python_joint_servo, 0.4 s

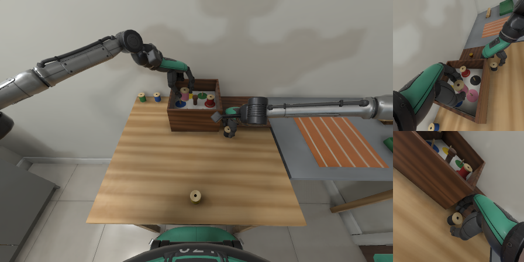R joints 99 48 -117 113 41 -53 81, 506 -130 36, -1 0 -100, 99 12 -1, 46, tips 14 17 124, 23 78 125, 6 77 125, -10 41 66, -22 39 59. L joints 85 39 -78 84 98 -53 -12, 574 43 169, -8 -18 -98, -59 80 -10, 25, tips 16 -27 124, 24 -67 125, 6 -67 125, -10 -43 56, -22 -42 51. Torso joints 254. Base. Head 0 45. Camera 130 0 500, 62 0 -78, 0 -100 0
right.servo_j([1.732, 0.834, -2.045, 1.971, 0.721, -0.926, 1.409])
right.gripper.move(0.046)
right.move_thumb(0.014, 0.017, 0.124)
right.move_index(0.023, 0.078, 0.125)
right.move_middle(0.006, 0.077, 0.125)
right.move_ring(-0.010, 0.041, 0.066)
right.move_little(-0.022, 0.039, 0.059)
left.servo_j([1.486, 0.674, -1.363, 1.474, 1.718, -0.925, -0.206])
left.gripper.move(0.025)
left.move_thumb(0.016, -0.027, 0.124)
left.move_index(0.024, -0.067, 0.125)
left.move_middle(0.006, -0.067, 0.125)
left.move_ring(-0.010, -0.043, 0.056)
left.move_little(-0.022, -0.042, 0.051)
torso.move(0.254)
base.move(0.000, 0.000, 0.000)
head.move(-0.002, 0.785)

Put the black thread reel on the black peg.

right.servo_j([1.732, 0.835, -2.045, 1.972, 0.720, -0.926, 1.409])
right.gripper.move(0.045)
right.move_thumb(0.015, 0.017, 0.124)
right.move_ring(-0.010, 0.041, 0.065)
right.move_little(-0.021, 0.039, 0.059)
left.servo_j([1.419, 0.663, -1.364, 1.456, 1.716, -0.893, -0.273])
left.gripper.move(0.010)
left.move_thumb(0.017, -0.037, 0.121)
left.move_index(0.023, -0.062, 0.124)
left.move_middle(0.006, -0.062, 0.123)
left.move_ring(-0.010, -0.043, 0.055)
head.move(-0.002, 0.784)
